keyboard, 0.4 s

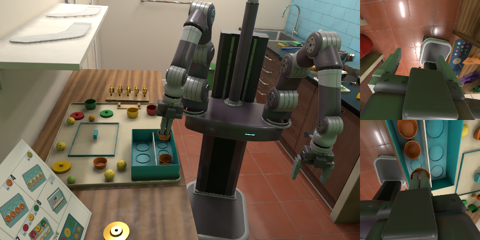R -15 572 892, -14 99 -10, -98 -15 -14, 9. L 526 655 780, 0 100 0, -99 0 13, 94. Base. Camera 681, 4 50 87, 100 -8 0

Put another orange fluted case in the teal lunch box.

R> d2 f23 z2
